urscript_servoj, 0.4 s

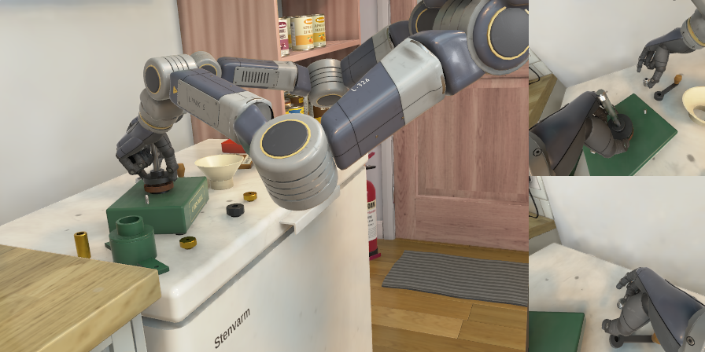R joints 25 68 -64 63 45 -58 57, 714 -123 927, 13 42 -90, 96 -29 1, 44, tips 15 7 124, 15 87 125, 6 43 74, -10 40 66, -21 39 60. L joints 24 66 -63 74 58 -64 35, 624 27 939, -8 -36 -93, -98 22 0, 30, tips 15 -16 124, 15 -77 126, 6 -45 63, -10 -42 57, -22 -41 52. Torso joints 542. Base. Camera 240 1001 1208, 18 -95 -27, -98 -16 -8
servoj([0.4441, 1.1848, -1.1162, 1.0910, 0.7812, -1.0086, 0.9925]) # right
rq_move(139) # right
set_thumb([0.015, 0.007, 0.124]) # right
set_index([0.015, 0.087, 0.125]) # right
set_middle([0.006, 0.043, 0.074]) # right
set_ring([-0.010, 0.040, 0.066]) # right
set_little([-0.021, 0.039, 0.060]) # right
servoj([0.4143, 1.1572, -1.1057, 1.2880, 1.0084, -1.1219, 0.6053]) # left
rq_move(174) # left
set_thumb([0.015, -0.016, 0.124]) # left
set_index([0.015, -0.077, 0.126]) # left
set_middle([0.006, -0.045, 0.063]) # left
set_ring([-0.010, -0.042, 0.057]) # left
set_little([-0.022, -0.041, 0.052]) # left
set_torso([0.542])
set_base([0.000, 0.000, 0.0000])

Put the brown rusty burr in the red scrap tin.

servoj([0.4337, 1.2049, -1.1132, 1.1602, 0.9679, -1.0440, 0.7240]) # right
set_thumb([0.015, 0.006, 0.124]) # right
set_middle([0.006, 0.043, 0.075]) # right
servoj([0.3967, 1.2805, -1.0373, 1.2921, 1.0844, -1.2311, 0.6255]) # left
rq_move(214) # left
set_thumb([0.016, -0.038, 0.120]) # left
set_index([0.018, -0.055, 0.121]) # left
set_middle([0.006, -0.044, 0.063]) # left
set_ring([-0.010, -0.043, 0.057]) # left
set_little([-0.022, -0.042, 0.051]) # left
set_base([0.000, 0.000, -0.0001])
